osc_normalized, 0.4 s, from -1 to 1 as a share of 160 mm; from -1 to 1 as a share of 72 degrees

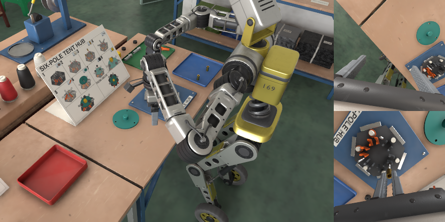R 445 83 104, 0 0 -100, 51 86 0, 12. L 271 377 240, 0 0 -100, 60 -80 0, 110. Base. Camera -110 1018 997, 32 -63 -71, -87 -48 4

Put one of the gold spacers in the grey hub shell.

[0.000, -0.003, -0.050, 0.000, 0.000, 0.000, 0.99, 0.000, 0.000, 0.000, 0.000, 0.000, 0.000, -1.00, 0.000, 0.000, 0.000]
